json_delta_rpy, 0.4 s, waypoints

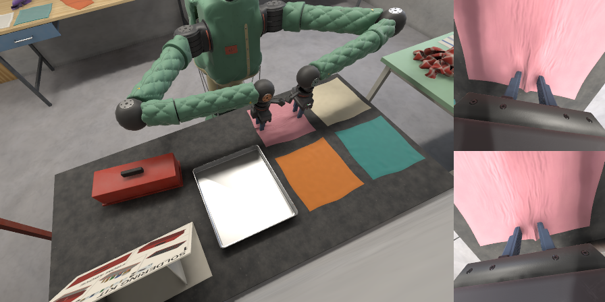R 590 -88 13, 0 0 -100, 100 -6 0, 33. L 599 108 13, 0 0 -100, -100 5 0, 33. Base. Camera 1146 -420 805, -52 14 -84, 38 92 -8

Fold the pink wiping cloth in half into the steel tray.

{"right": {"position": {"x": 0.7, "y": 0.0, "z": -2.2}, "rotation": {"roll": 0.1, "pitch": 0.0, "yaw": 0.0}}, "left": {"position": {"x": -0.4, "y": -0.3, "z": -2.4}, "rotation": {"roll": 0.0, "pitch": 0.1, "yaw": 0.0}}}
